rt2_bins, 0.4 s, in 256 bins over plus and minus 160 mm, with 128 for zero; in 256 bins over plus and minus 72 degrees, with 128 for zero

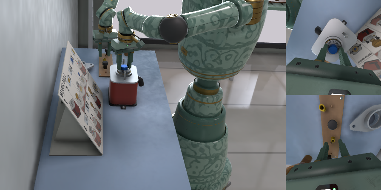R 431 -286 839, 0 0 -100, 100 1 0, 33. L 429 19 932, 0 0 -100, 98 18 0, 37. Base. Camera 878 1327 1677, -32 -78 -54, -94 33 8

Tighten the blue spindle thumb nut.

0 128 128 128 128 128 128 179 128 128 128 129 128 220 169 128 128 128
